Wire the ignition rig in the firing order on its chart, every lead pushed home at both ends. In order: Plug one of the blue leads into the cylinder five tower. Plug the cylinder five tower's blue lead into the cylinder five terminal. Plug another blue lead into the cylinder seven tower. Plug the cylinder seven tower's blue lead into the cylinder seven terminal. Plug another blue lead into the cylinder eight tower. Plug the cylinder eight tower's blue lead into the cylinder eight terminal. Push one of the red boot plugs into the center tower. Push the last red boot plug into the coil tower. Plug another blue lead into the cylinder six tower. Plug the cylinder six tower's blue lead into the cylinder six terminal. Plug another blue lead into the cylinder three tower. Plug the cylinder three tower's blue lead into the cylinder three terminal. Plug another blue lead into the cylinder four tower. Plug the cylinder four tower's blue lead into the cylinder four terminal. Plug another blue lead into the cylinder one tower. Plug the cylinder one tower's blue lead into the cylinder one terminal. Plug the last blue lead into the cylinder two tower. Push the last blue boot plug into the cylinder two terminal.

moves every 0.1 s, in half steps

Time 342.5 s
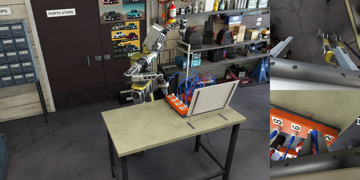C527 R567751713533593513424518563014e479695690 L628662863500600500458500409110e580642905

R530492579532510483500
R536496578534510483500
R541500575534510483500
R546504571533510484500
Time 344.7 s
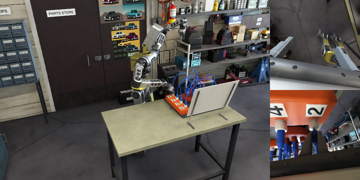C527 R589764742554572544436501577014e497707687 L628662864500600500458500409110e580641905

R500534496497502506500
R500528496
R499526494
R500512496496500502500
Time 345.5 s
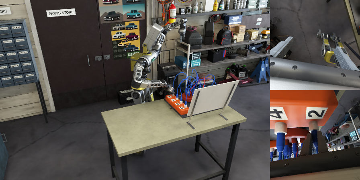C527 R589765742554572544436501577014e497707687 L628662863500600500458500409110e580642905

hold
R501500497500500500500
R501506497498500501510
R501506497498500501507
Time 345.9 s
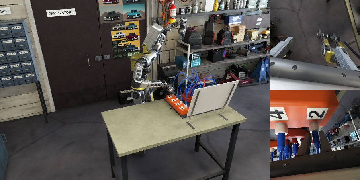C527 R589766742554572544436501577024e497707687 L628662863500600500458500409110e580641905

R499504498
hold
R496498497
R485482490
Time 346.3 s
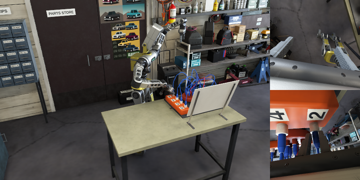C527 R588765741553572544436501577021e497707687 L628662863500600500458500409110e580641905

R471466477500500500539
R455460459497500504500
R442462445494498510500
R438464441488498520500
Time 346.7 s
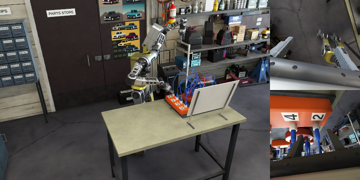C527 R580758733551575542436501576060e485700688 L628662863500600500458500409110e580642905

R439468438483498527500
R440472437477500529500
R442474440474500528500
R452478449479500520500
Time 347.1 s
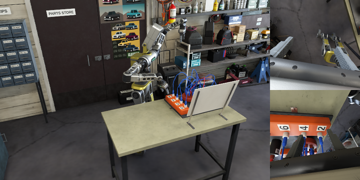C527 R565750719533590528435500576060e477695691 L628662863500600500458500409110e580642905

R463484461486500512500
R480492479492500507500
R493498492
hold
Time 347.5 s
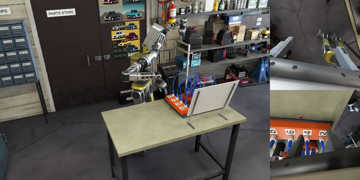C527 R561749715529593524435501576060e474693692 L628662863500600500458500409110e580642905

hold
hold
hold
hold
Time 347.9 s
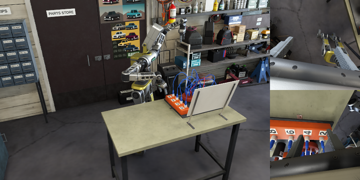C527 R561749715529593524435501576060e474693692 L628662863500600500458500409110e580641905

hold
hold
hold
hold
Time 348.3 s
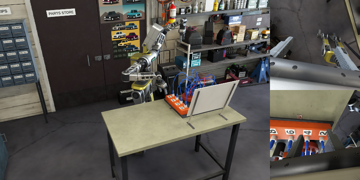C527 R561749715529593524435501576060e474693692 L628662863500600500458500409110e580641905

done
